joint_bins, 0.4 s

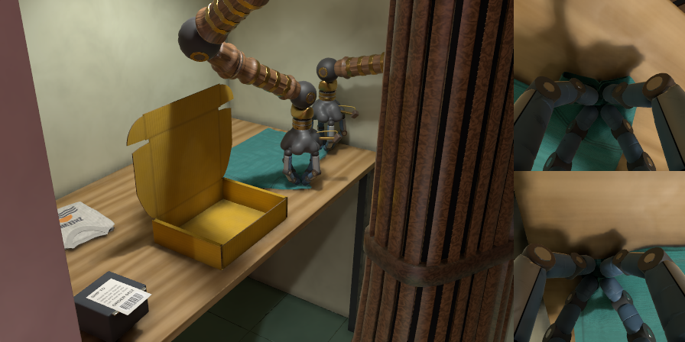R joints 37 39 -79 63 40 -76 -45, 700 -221 15, 0 0 -100, 29 96 0, 17, tips 0 -21 174, 15 0 172, 0 16 172, -16 0 172. L joints 22 58 -122 87 55 -62 99, 510 -2 15, 0 0 -100, -97 -26 0, 16, tips 0 20 174, 16 0 173, 0 -16 172, -16 0 172. Torso joints 595. Base. Camera -875 864 829, 80 -41 -43, -46 -89 -1

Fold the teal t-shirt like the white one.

127 128 129 126 129 129 127 39 128 126 130 132 128 130 128 132 131 124 128 131 127 127 128 126 128 129 127 39 128 130 129 132 128 131 128 124 130 124 128 130 128 128 128 128
